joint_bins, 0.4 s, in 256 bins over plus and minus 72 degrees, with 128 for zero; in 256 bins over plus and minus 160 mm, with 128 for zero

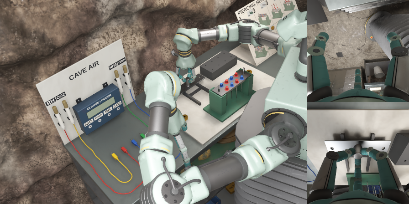R joints 72 38 -72 75 -143 113 -42, 584 -289 74, 0 0 -100, -77 -63 0, 15, tips 0 -16 146, 14 8 146, -13 8 146. L joints 122 64 -86 127 -109 135 -73, 325 300 346, 0 0 -100, 0 -100 0, 142, tips 0 82 147, 71 -41 147, -71 -41 147. Torso joints 427. Base. Camera -70 863 1159, 45 -59 -67, -86 -50 -14

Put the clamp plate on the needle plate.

145 131 123 132 133 143 123 28 128 128 128 128 128 128 128 128 128 128 128 128 128 128 128 128 255 128 128 128 128 128 128 128 128 128 128 128 128 128
